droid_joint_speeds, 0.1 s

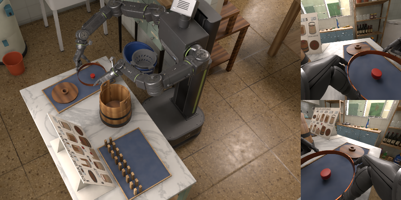R joints 72 60 -86 78 121 -41 -7, 588 -272 54, -15 53 -84, 96 26 0, 64, tips 10 -12 102, 12 92 102, 5 37 62, -8 34 55, -18 32 50. L joints 88 8 -110 95 34 -62 139, 544 -123 55, 16 -52 -84, -96 -29 0, 63, tips 11 12 102, 12 -90 103, 5 -36 63, -9 -34 55, -18 -33 50. Torso joints 658. Base. Camera 1010 1063 1637, -34 -47 -82, -85 52 6

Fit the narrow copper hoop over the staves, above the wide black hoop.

[0.40, 0.10, -0.03, 0.18, -0.13, -0.26, 0.38, 0.39, 0.013, 0.006, 0.005, 0.000, 0.000, 0.000, 0.000, 0.000, 0.000, 0.000, 0.000, 0.000, 0.000, 0.000, 0.000, 0.30, 0.11, 0.25, 0.17, 0.39, -0.15, -0.24, 0.41, 0.000, 0.000, 0.000, 0.000, 0.000, 0.000, 0.000, 0.000, 0.000, 0.000, 0.000, 0.000, 0.000, 0.000, 0.000, 0.000, 0.000, 0.000, 0.00]
